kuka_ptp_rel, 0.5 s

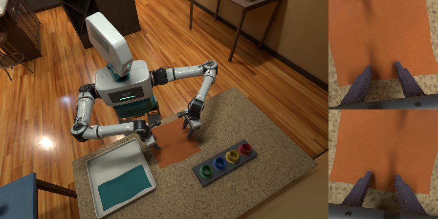R joints 97 4 -90 86 -80 80 -16, 410 107 50, -2 20 -98, 99 15 1, 56. L joints 127 77 -122 118 -73 81 -43, 380 313 49, 3 -21 -98, -99 -15 0, 56. Torso joints 250. Base. Camera 842 141 995, -58 6 -81, 22 97 -8

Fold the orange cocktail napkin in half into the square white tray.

R: PTP_REL {A1 -2.33, A2 0.39, A3 -1.63, A4 0.48, A5 -1.67, A6 -2.00, A7 -0.18}
L: PTP_REL {A1 -3.10, A2 1.24, A3 -1.21, A4 0.99, A5 -3.01, A6 -3.09, A7 -0.56}
